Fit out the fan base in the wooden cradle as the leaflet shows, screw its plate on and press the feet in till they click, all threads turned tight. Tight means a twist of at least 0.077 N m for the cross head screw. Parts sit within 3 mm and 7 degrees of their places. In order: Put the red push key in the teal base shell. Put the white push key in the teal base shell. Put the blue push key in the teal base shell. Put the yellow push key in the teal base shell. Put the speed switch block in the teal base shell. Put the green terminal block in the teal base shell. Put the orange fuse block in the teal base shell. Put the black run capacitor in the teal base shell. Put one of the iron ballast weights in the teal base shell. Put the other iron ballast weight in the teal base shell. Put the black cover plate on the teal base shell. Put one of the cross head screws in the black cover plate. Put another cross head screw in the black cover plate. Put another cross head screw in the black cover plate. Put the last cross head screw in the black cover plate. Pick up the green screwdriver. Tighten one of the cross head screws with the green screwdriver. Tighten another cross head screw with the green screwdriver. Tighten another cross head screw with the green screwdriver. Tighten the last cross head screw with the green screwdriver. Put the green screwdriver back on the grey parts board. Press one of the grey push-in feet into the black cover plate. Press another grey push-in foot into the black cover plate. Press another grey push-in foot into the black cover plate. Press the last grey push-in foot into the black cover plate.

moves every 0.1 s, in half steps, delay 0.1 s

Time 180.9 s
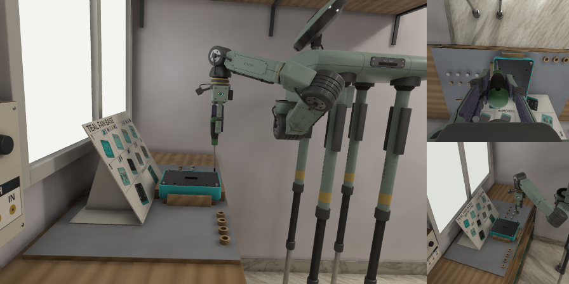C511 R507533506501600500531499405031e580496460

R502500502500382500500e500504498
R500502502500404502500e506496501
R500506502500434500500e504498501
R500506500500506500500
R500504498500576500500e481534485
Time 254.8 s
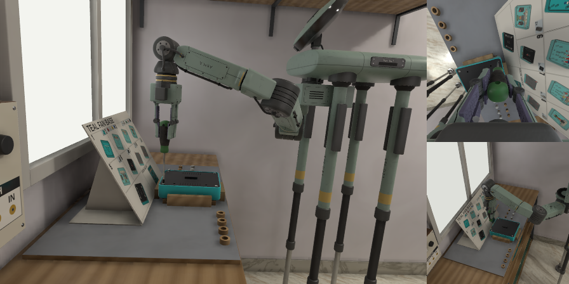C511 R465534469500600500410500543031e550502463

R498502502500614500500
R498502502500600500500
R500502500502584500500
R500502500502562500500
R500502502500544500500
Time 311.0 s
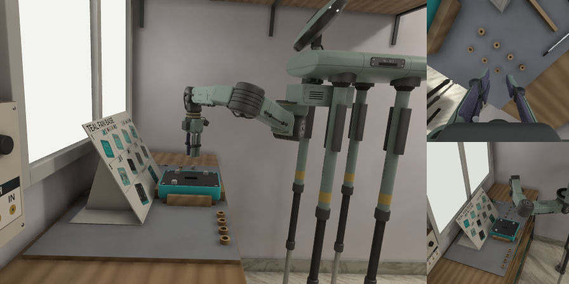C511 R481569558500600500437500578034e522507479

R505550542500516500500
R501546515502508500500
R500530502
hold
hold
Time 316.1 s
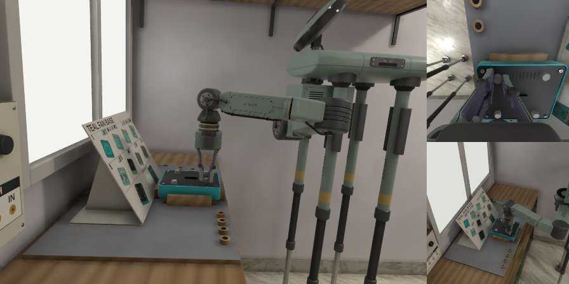C511 R499568473500600500400500497017e588513455

R502512500
R500512500
hold
hold
hold
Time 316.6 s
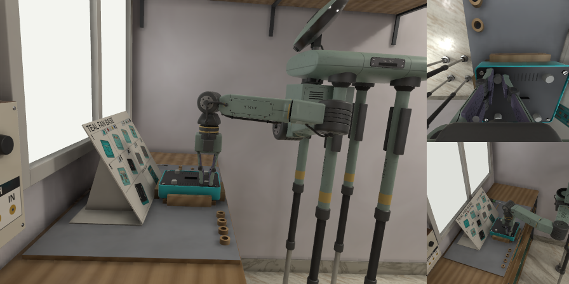C511 R499571473500600500400500497017e588514455

R500504500
R500510500
R500514500
R500520500
R500524498
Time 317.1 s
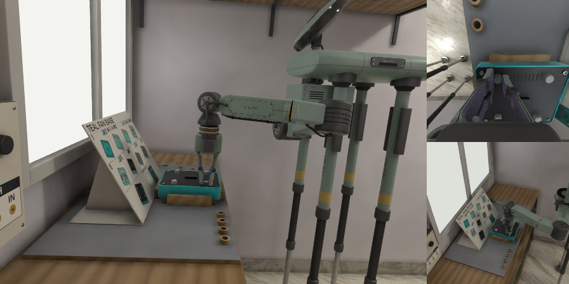C511 R499571473500600500400500497017e588514455

R500526500
R500528500
hold
hold
R500516500
R500504500
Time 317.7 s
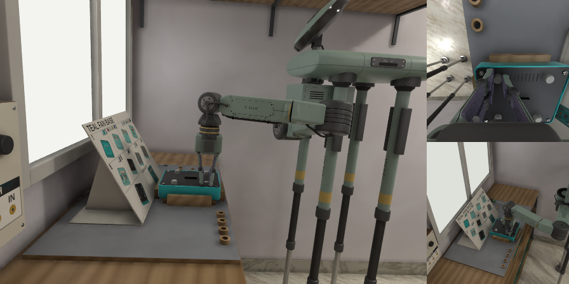C511 R499571473499600500400499497017e588514455

R500500500
R500498500
R500496500
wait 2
R500498500500500500510
R500494500
R500470500
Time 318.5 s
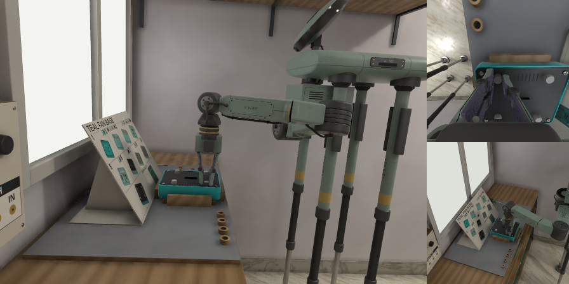C511 R499570473500600500400500497022e588514455

R500444500
R504424501
R506412501500500498521
R508406500e503450515
R508410502
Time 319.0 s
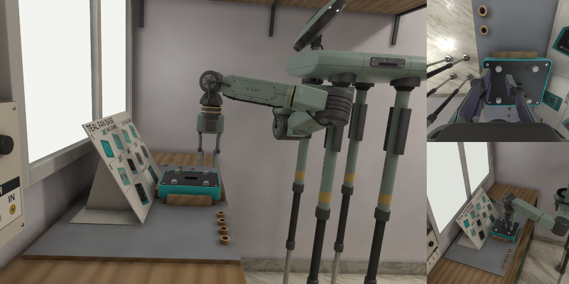C511 R501550473500600500400500497037e588504458

R506428501
R502452500
R500478500500500500500
hold
R502500500
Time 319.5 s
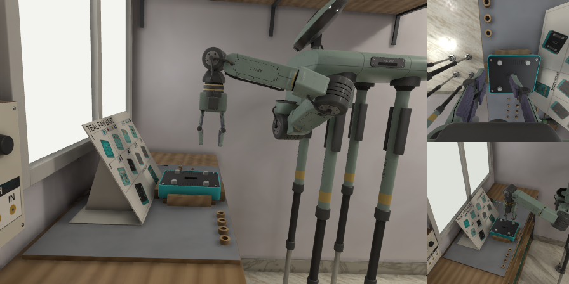C511 R501538473500600500400500497048e588499459

hold
hold
hold
hold
hold
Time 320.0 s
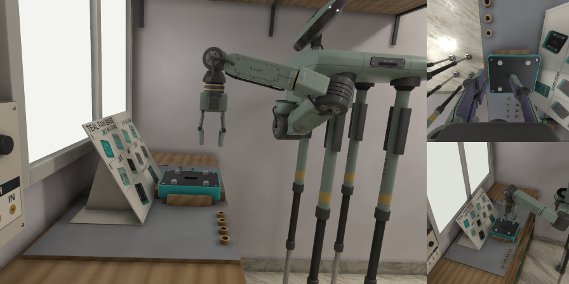C511 R502538473500600500400500497048e588499459

hold
hold
hold
hold
hold
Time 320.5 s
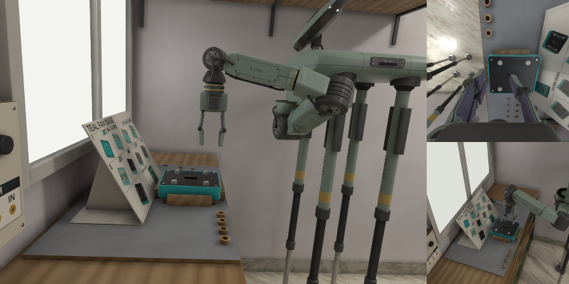C511 R502538473500600500400500497048e588499459

done
